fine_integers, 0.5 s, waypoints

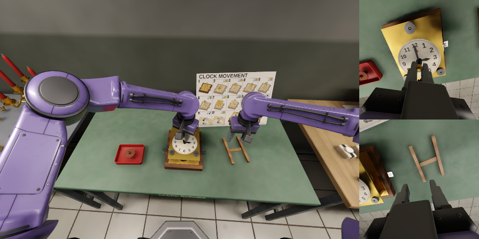R 478 -248 147, 0 0 -100, -7 -100 0, 50. L 492 -24 137, 0 0 -100, -48 -88 0, 14. Base. Head 0 50. Camera 127 0 696, 64 0 -77, 0 -100 0
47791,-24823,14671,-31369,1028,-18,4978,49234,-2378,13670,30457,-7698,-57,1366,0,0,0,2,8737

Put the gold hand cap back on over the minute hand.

47712,-24731,14691,-31366,1167,-1,4978,49234,-2378,12870,30425,-7892,26,0,26,-2,-8,-2,8734
